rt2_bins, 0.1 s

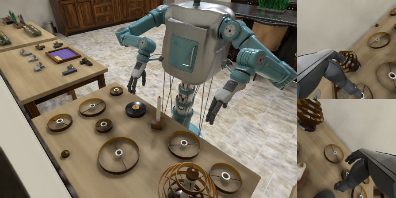R 482 4 1025, 0 0 -100, 98 21 0, 77, tips 15 1 124, 21 92 125, 4 93 125. L 439 420 1095, 0 0 -100, -100 0 0, 96, tips 15 12 123, 21 -106 124, 4 -106 125. Base. Camera 975 598 1542, -55 -57 -61, -73 69 1

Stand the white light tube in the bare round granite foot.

0 118 142 126 128 128 140 106 128 132 128 128 124 128 128 125 128 128 128 128 128 128 128 0 128 128 128 128 128 128 128 128 128 128 128 128
